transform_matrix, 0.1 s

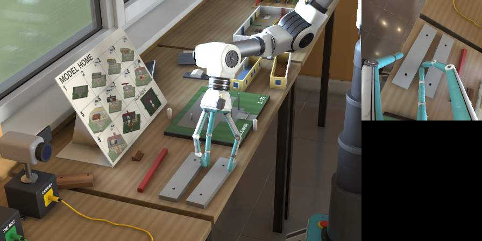R 413 307 841, 6 43 -90, 98 -18 -2, 42, tips 0 -65 200, 8 4 200, -8 4 200. Base. Camera 70 1658 1750, 26 -84 -48, -96 -27 -4
matrix: 0.176 0.983 0.061 0.413 0.882 -0.185 0.434 0.307 0.438 -0.023 -0.899 0.841; gripper: 0.042; thumb: 0.000 -0.065 0.200; index: 0.008 0.004 0.200; middle: -0.008 0.004 0.200
base: 0.000 0.000 0.000

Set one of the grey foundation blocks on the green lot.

gripper: 0.045; thumb: 0.000 -0.070 0.199; index: 0.007 0.004 0.200; middle: -0.007 0.004 0.200
